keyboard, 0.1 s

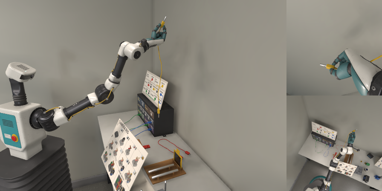R 101 -14 1092, 28 -82 49, 91 40 14, 1, tips 16 36 124, 16 60 125, 7 45 63, -10 43 56, -22 41 51. Base. Camera 824, -1 33 94, 100 2 0

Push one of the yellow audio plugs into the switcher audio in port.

> x1 B 20 14 -1.2
